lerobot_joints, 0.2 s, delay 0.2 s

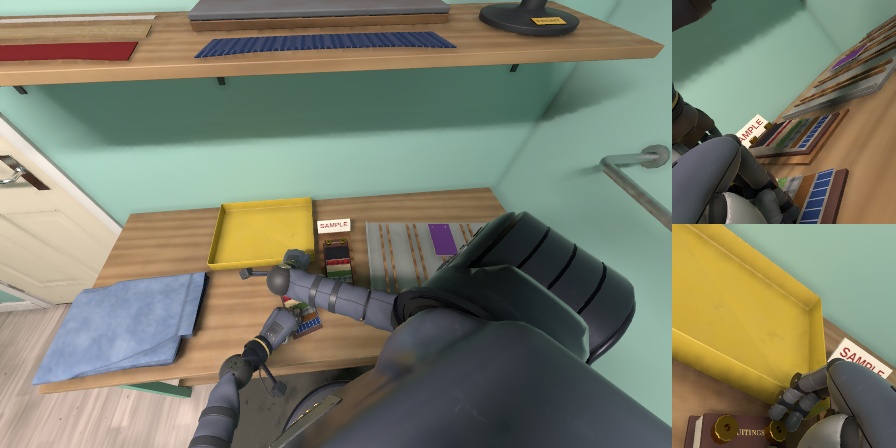R joints 6 12 -30 87 -28 -78 82, 487 -214 47, 6 -6 -100, 68 -73 8, 21, tips 15 31 124, 25 67 125, 6 67 125, -10 40 64, -22 40 56. L joints 6 6 -47 68 92 -31 -96, 355 -132 20, 13 -50 -86, -19 84 -51, 0, tips 21 -44 80, 17 -48 124, 6 -44 74, -10 -40 66, -22 -38 60. Torso joints 871. Base. Head -42 52. Camera 103 -50 796, 46 -41 -79, -67 -74 0
{"right_j1.pos": 6.3, "right_j2.pos": 11.8, "right_j3.pos": -30.4, "right_j4.pos": 86.9, "right_j5.pos": -27.8, "right_j6.pos": -77.8, "right_j7.pos": 81.6, "right_grip.pos": 22, "right_thumb_x.pos": 14.9, "right_thumb_y.pos": 31.3, "right_thumb_z.pos": 123.6, "right_index_x.pos": 25.0, "right_index_y.pos": 67.5, "right_index_z.pos": 125.4, "right_middle_x.pos": 5.8, "right_middle_y.pos": 66.6, "right_middle_z.pos": 124.8, "right_ring_x.pos": -9.9, "right_ring_y.pos": 40.4, "right_ring_z.pos": 64.0, "right_little_x.pos": -21.6, "right_little_y.pos": 40.2, "right_little_z.pos": 55.8, "left_j1.pos": 6.2, "left_j2.pos": 6.0, "left_j3.pos": -46.9, "left_j4.pos": 68.3, "left_j5.pos": 91.7, "left_j6.pos": -30.8, "left_j7.pos": -95.6, "left_grip.pos": 0, "left_thumb_x.pos": 21.3, "left_thumb_y.pos": -44.2, "left_thumb_z.pos": 80.2, "left_index_x.pos": 17.3, "left_index_y.pos": -48.0, "left_index_z.pos": 124.5, "left_middle_x.pos": 6.4, "left_middle_y.pos": -43.8, "left_middle_z.pos": 74.5, "left_ring_x.pos": -10.3, "left_ring_y.pos": -40.3, "left_ring_z.pos": 66.0, "left_little_x.pos": -22.1, "left_little_y.pos": -38.4, "left_little_z.pos": 60.1, "t1.pos": 871.3, "forward.pos": 0.0, "left.pos": 0.0, "turn_left.pos": 0.0, "pan.pos": -42.1, "tilt.pos": 51.9}

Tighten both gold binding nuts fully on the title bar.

{"right_j1.pos": 6.5, "right_j2.pos": 11.7, "right_j3.pos": -30.4, "right_j4.pos": 86.2, "right_j5.pos": -27.7, "right_j6.pos": -77.3, "right_j7.pos": 81.7, "right_grip.pos": 31, "right_thumb_x.pos": 15.3, "right_thumb_y.pos": 25.5, "right_thumb_z.pos": 124.7, "right_index_x.pos": 23.7, "right_index_y.pos": 69.3, "right_index_z.pos": 125.6, "right_middle_x.pos": 6.6, "right_middle_y.pos": 69.4, "right_middle_z.pos": 125.4, "right_ring_x.pos": -10.1, "right_ring_y.pos": 40.2, "right_ring_z.pos": 65.2, "right_little_x.pos": -20.8, "right_little_y.pos": 38.9, "right_little_z.pos": 60.0, "left_j1.pos": 6.3, "left_j2.pos": 5.6, "left_j3.pos": -46.8, "left_j4.pos": 67.1, "left_j5.pos": 91.8, "left_j6.pos": -30.8, "left_j7.pos": -96.4, "left_grip.pos": 0, "left_thumb_x.pos": 21.4, "left_thumb_y.pos": -44.3, "left_thumb_z.pos": 80.2, "left_index_x.pos": 16.3, "left_index_y.pos": -51.0, "left_index_z.pos": 124.5, "left_middle_x.pos": 6.6, "left_middle_y.pos": -43.7, "left_middle_z.pos": 74.3, "left_ring_x.pos": -10.0, "left_ring_y.pos": -39.6, "left_ring_z.pos": 66.7, "left_little_x.pos": -22.0, "left_little_y.pos": -38.4, "left_little_z.pos": 60.1, "t1.pos": 870.9, "forward.pos": 0.1, "left.pos": 0.0, "turn_left.pos": 0.0, "pan.pos": -42.1, "tilt.pos": 51.9}
